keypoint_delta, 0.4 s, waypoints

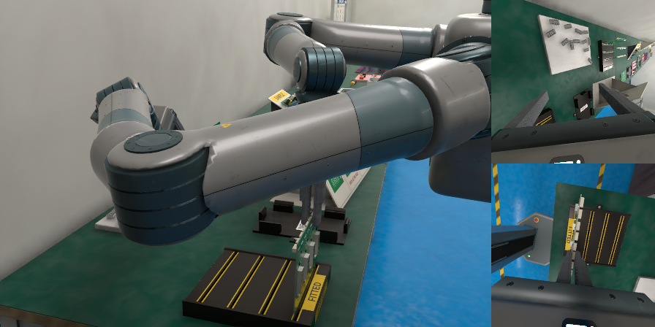R 118 364 828, -1 100 -2, -95 0 31, 8. L -137 342 980, 22 71 67, 22 -71 67, 128. Base. Camera 516, 0 30 95, 100 -1 0

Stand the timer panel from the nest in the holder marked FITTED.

R502513504492501503507501498 L500500500500500500500500500 B500500500
